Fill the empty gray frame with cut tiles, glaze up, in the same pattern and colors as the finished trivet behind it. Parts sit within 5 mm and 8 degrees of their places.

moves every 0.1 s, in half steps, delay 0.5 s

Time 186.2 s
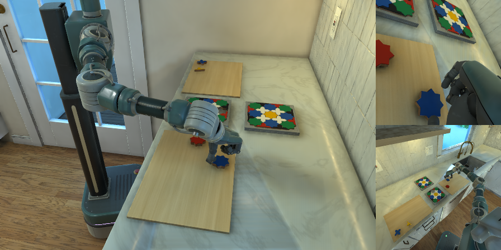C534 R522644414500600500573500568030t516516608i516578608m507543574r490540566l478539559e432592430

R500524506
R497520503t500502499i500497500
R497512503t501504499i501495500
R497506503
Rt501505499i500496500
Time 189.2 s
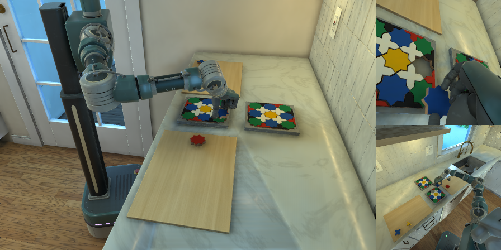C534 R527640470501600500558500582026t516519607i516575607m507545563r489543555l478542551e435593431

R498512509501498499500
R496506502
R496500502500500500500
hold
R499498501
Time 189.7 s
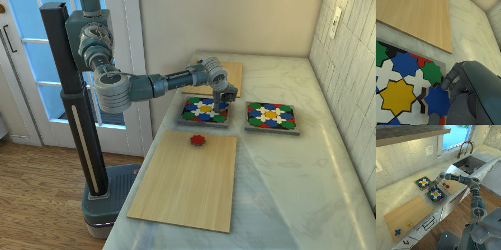C534 R529645488500600500552500585026t516519607i516575607m507545563r489543556l478542551e443597434

hold
R500500503
R502502504
R500506503
R497508503
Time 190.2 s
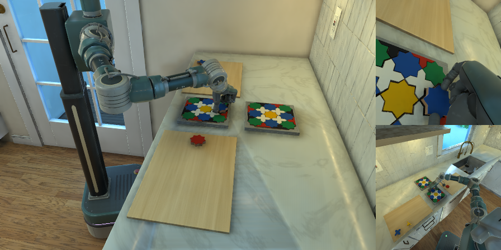C534 R529646488501600501552499585026t516519607i516575607m507545563r489543556l478542551e443597434

R497508503
R497508503t500505498i501495499
R499506501t500502500i500498500
Rt500499500i500501500
Rt500498500
Ri500503500
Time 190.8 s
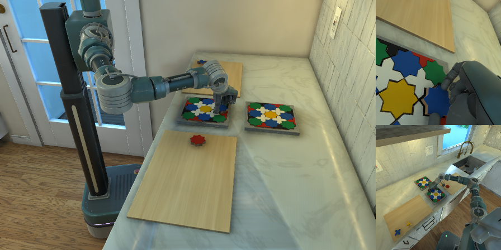C534 R529647488500600501552499585026t516519607i516575607m507545563r489543556l478542551e443598434

Rt500498501
Rt498498501
Rt499498501
hold
hold
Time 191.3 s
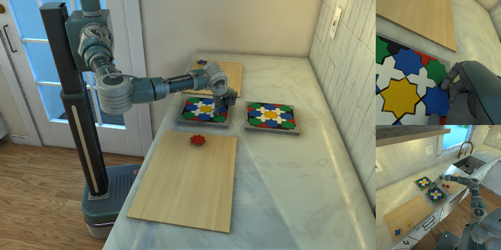C534 R529649488501600500552499585027t516518607i516575607m507545563r489543556l478542551e443598434

R496486502
R496468502500502500500t500495505i499503504m500500501
R491436498500506500500t500491511i499509513m500499505r500499502l500499501
R483410492500512500500t500489514i499514517m500499506r500498506l501498505
R475396486500518500500t500486511i500513512m500500506r500498504l501499504
R469400483500522500500t501485506i500511505m500500506r500498506l501499506
R467412480500526500500t503489502i500508501m500499505r500499505
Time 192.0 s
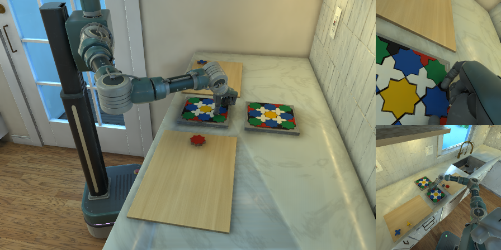C534 R529648488500600500552500585030t515516608i516577607m507545563r489543556l478542551e443598434

R464428478500528500500t501495500i500506499m500499504r500499505l501499504
R459448476500530500500t499498500r500500502
R459466476500530500500r500500501
R461478478500530500500i500501500
R462486476500532500500
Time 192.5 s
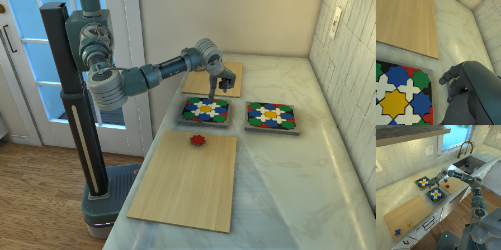C534 R525626485501600501562499578057t515498624i515596625m507544570r490541561l478540555e438593432

R459492476500532500500
R459494476500530500500e447490493
R465496479500526500500
R472498483500522500500
R478500488499516501500
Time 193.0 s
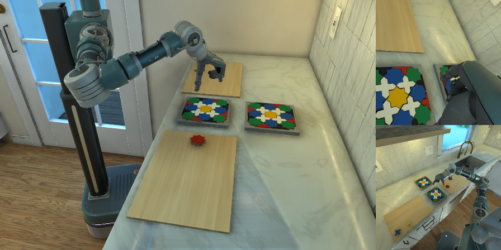C534 R516613479501600501581499559066t515492624i515602624m507543574r490540565l479539559e426588428

R484498494500512500500
R491502498500506500500
R496508499
hold
hold
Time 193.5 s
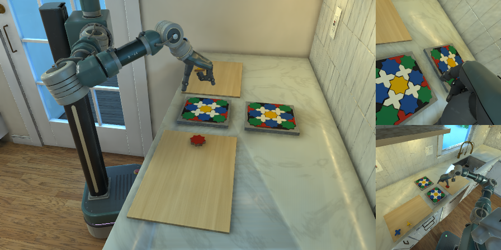C534 R507612472501600501593499537066t515492624i515602625m507543574r490540566l479539559e413585427

hold
hold
hold
hold
hold
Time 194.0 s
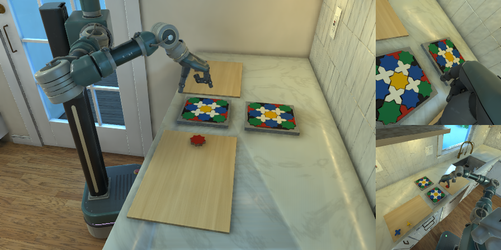C534 R505613471501600501595499531066t515492624i515602625m507543574r490540566l479539559e410584427

hold
hold
hold
hold
hold
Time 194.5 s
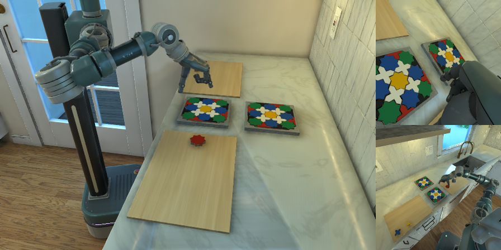C534 R505613471501600501595499532066t515492624i515602625m507543574r490540566l479539559e410584427

hold
hold
hold
hold
hold
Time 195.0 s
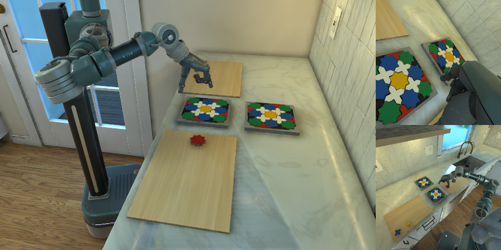C534 R505613471501600501595499532066t515492624i515602625m507543574r490540566l479539559e410584427

done
